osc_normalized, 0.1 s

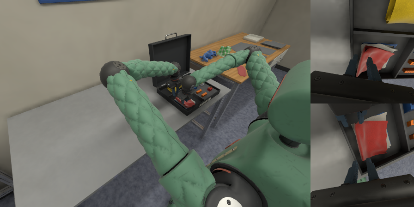R 561 -243 104, 14 -26 -96, -13 -96 24, 23. L 666 -261 97, -19 -9 -98, -13 -98 12, 25. Base. Camera 144 409 772, 54 -48 -69, -64 -77 4

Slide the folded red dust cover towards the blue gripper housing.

[0.000, -0.006, -0.015, -0.002, -0.001, -0.017, 0.59, -0.001, -0.013, -0.019, 0.005, 0.000, -0.013, 0.55, 0.000, 0.000, 0.000]
